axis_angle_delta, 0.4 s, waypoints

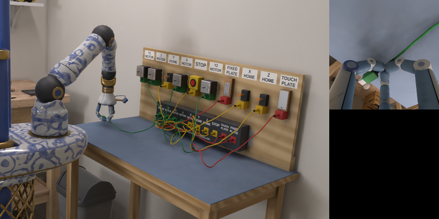R 497 247 22, -1 0 -100, -95 -32 1, 2, tips 0 -7 134, 9 6 129, -7 6 134. Base. Camera -685 -1463 582, 66 72 -23, 74 -66 7

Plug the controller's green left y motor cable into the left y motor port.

position: 0.0 0.0 3.3; gripper: 0.0; thumb: 0.0 0.4 -0.3; index: 0.2 0.1 0.1; middle: 0.7 -0.6 -0.4
